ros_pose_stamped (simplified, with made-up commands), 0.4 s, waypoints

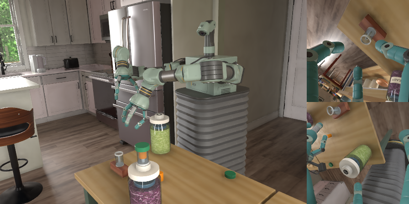R 555 -66 309, 15 43 -89, -67 -61 -41, 142, tips 0 -80 147, 69 40 147, -69 40 147. L 618 144 216, 51 -9 -85, -84 14 -52, 58, tips 0 41 146, 30 -17 146, -30 -18 146. Base. Camera 993 1159 597, -43 -86 -26, -89 46 -5
right_pose: {position: {x: 0.5548, y: -0.0661, z: 0.3093}, orientation: {x: -0.898, y: 0.371, z: 0.012, w: 0.235}}
right_gripper: {position: 0.1421}
right_thumb: {thumb_x: 0.0000, thumb_y: -0.0800, thumb_z: 0.1471}
right_index: {index_x: 0.0695, index_y: 0.0401, index_z: 0.1469}
right_middle: {middle_x: -0.0690, middle_y: 0.0400, middle_z: 0.1467}
left_pose: {position: {x: 0.6177, y: 0.1436, z: 0.2164}, orientation: {x: -0.622, y: 0.735, z: -0.207, w: 0.174}}
left_gripper: {position: 0.0580}
left_thumb: {thumb_x: 0.0000, thumb_y: 0.0413, thumb_z: 0.1461}
left_index: {index_x: 0.0300, index_y: -0.0171, index_z: 0.1456}
left_middle: {middle_x: -0.0304, middle_y: -0.0177, middle_z: 0.1458}
base: {forward: 0.0000, left: 0.0000, turn_left: 0.000}

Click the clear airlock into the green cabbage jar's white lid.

right_pose: {position: {x: 0.5550, y: -0.0664, z: 0.3090}, orientation: {x: -0.898, y: 0.372, z: 0.012, w: 0.235}}
right_index: {index_x: 0.0691, index_y: 0.0397, index_z: 0.1467}
right_middle: {middle_x: -0.0698, middle_y: 0.0397, middle_z: 0.1468}
left_pose: {position: {x: 0.6863, y: 0.1658, z: 0.1303}, orientation: {x: -0.659, y: 0.717, z: -0.167, w: 0.153}}
left_gripper: {position: 0.0618}
left_thumb: {thumb_x: 0.0000, thumb_y: 0.0393, thumb_z: 0.1471}
left_index: {index_x: 0.0340, index_y: -0.0191, index_z: 0.1467}
left_middle: {middle_x: -0.0334, middle_y: -0.0197, middle_z: 0.1468}
base: {forward: 0.0001, left: 0.0000, turn_left: 0.000}
